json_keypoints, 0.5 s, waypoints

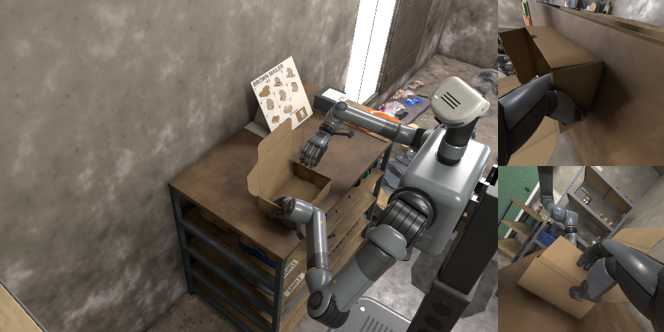R 509 -144 101, 0 55 -83, 0 83 55, 46, tips 17 15 123, 26 76 124, 6 79 124, -15 79 121. L 523 110 27, 74 19 -65, -2 97 26, 4, tips 17 -42 123, 25 -64 124, 6 -62 124, -14 -58 120. Base. Camera -35 1011 1249, 44 -59 -68, -80 -59 0
{"right": {"points": [509.2, -210.4, 201.1, 509.0, -171.3, 83.0, 509.1, -116.7, 119.3], "thumb": [16.8, 15.3, 123.3], "index": [26.2, 76.2, 124.2], "middle": [5.6, 78.6, 124.1], "ring": [-15.4, 78.7, 121.3]}, "left": {"points": [434.0, 87.9, 104.2, 522.6, 122.0, 29.8, 523.0, 98.6, 23.5], "thumb": [17.4, -42.0, 122.5], "index": [25.1, -64.0, 123.8], "middle": [5.6, -61.5, 123.6], "ring": [-13.6, -58.3, 119.7]}, "base": [0.0, 0.0, 0.000]}

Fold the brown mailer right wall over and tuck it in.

{"right": {"points": [492.9, -161.9, 180.6, 514.4, -148.7, 58.6, 514.5, -86.6, 83.7], "thumb": [16.8, 14.5, 123.8], "index": [26.3, 79.6, 125.2], "middle": [5.6, 78.8, 124.5], "ring": [-15.9, 79.1, 121.3]}, "left": {"points": [433.2, 88.3, 90.9, 524.2, 121.3, 19.3, 524.8, 102.0, 14.0], "thumb": [20.4, -67.2, 110.4], "index": [24.2, -50.9, 119.7], "middle": [5.6, -55.7, 121.1], "ring": [-13.8, -58.3, 119.9]}}
